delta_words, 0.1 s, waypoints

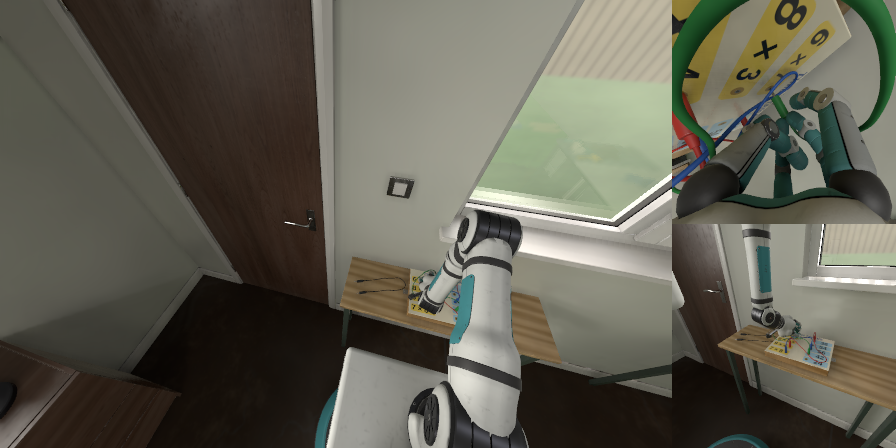R 452 935 502, 44 60 67, 34 -80 50, 17, tips 0 28 100, 24 -8 146, 8 6 144, -8 7 145, -23 -8 146. Base. Camera 1016, 0 74 67, 100 0 0

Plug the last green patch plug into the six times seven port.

R right 0 tipaway 0 close 15t500500499i500500500m492497496r507498497l500500500 B500500500
